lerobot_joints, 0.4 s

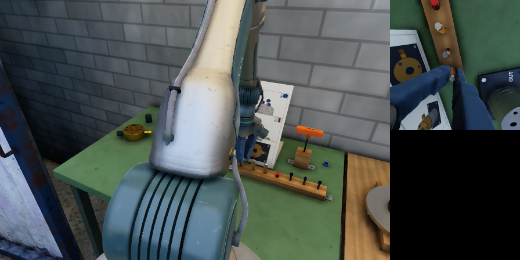R joints -7 46 105 -1 29 -50, 567 61 57, 0 -1 -100, -84 54 0, 10. Torso joints 253. Base. Camera -130 -104 601, 77 37 -52, 43 -90 -2
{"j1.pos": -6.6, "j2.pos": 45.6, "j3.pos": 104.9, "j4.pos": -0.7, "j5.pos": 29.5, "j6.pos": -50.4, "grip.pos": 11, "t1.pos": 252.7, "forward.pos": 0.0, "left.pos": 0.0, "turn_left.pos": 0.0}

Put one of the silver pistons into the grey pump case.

{"j1.pos": -9.8, "j2.pos": 36.7, "j3.pos": 108.6, "j4.pos": -0.6, "j5.pos": 34.7, "j6.pos": -37.0, "grip.pos": 0, "t1.pos": 252.9, "forward.pos": 0.2, "left.pos": -0.2, "turn_left.pos": 0.0}
